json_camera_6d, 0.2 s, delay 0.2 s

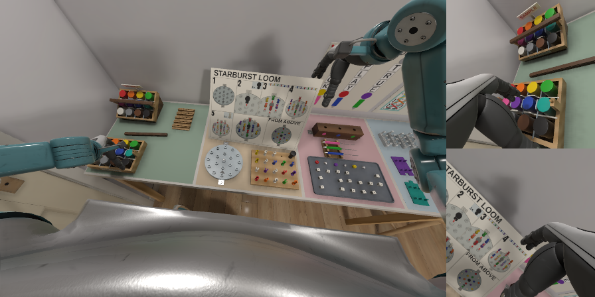R 271 -170 410, 0 50 87, 11 -86 49, 96, tips 15 -12 123, 21 106 124, 4 106 125. L -402 27 561, 0 50 87, 62 68 -39, 96, tips 15 12 123, 21 -106 124, 4 -106 125. Base. Camera 603, 0 -50 -87
{"right": {"position": [0.271, -0.170, 0.410], "rotation": [-0.994, -0.098, 0.056, 0.113, -0.862, 0.494], "gripper": 0.096, "thumb": [0.015, -0.012, 0.123], "index": [0.021, 0.106, 0.124], "middle": [0.004, 0.106, 0.125]}, "left": {"position": [-0.402, 0.027, 0.561], "rotation": [0.784, -0.537, 0.311, 0.621, 0.679, -0.392], "gripper": 0.096, "thumb": [0.015, 0.012, 0.123], "index": [0.021, -0.106, 0.124], "middle": [0.004, -0.106, 0.125]}, "base": [0.000, 0.000, 0.000]}

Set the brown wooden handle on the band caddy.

{"right": {"position": [0.271, -0.170, 0.410], "rotation": [-0.994, -0.098, 0.056, 0.113, -0.862, 0.493], "gripper": 0.096, "thumb": [0.015, -0.012, 0.123], "index": [0.021, 0.106, 0.124], "middle": [0.004, 0.106, 0.125]}, "left": {"position": [-0.397, 0.002, 0.571], "rotation": [0.848, -0.461, 0.262, 0.530, 0.738, -0.417], "gripper": 0.065, "thumb": [0.015, -0.010, 0.125], "index": [0.021, -0.086, 0.126], "middle": [0.004, -0.087, 0.125]}, "base": [0.000, 0.000, 0.000]}
